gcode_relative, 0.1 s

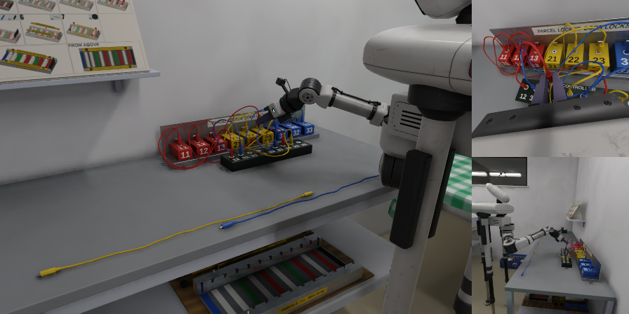R 840 -27 151, 77 28 -58, 33 -94 -3, 11. Base. Camera -209 723 511, 79 -49 -36, -52 -85 0

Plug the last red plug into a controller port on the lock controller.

G91 G1 X-1.5 Y-0.1 Z-15.5 A0.0 B0.0 C0.0 S0.0
